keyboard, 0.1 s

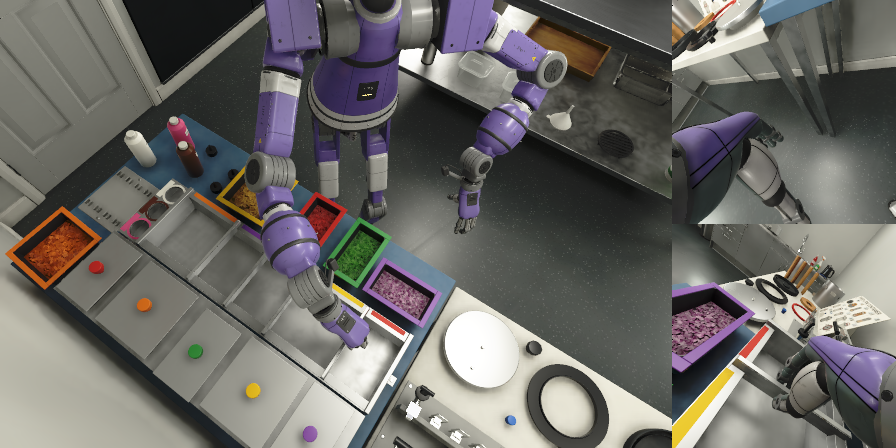R 67 967 190, 1 100 -5, 83 -4 -56, 6, tips 15 35 125, 24 56 126, 6 56 125, -10 43 56. L 427 1144 618, -5 97 24, -18 -25 95, 96, tips 15 12 123, 21 -106 124, 4 -106 125, -13 -107 122. Base. Camera 1894, 3 89 45, 100 -3 0

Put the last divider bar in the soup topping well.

R> z3 thumb 0 -2 0 index 0 1 0 middle 0 2 0
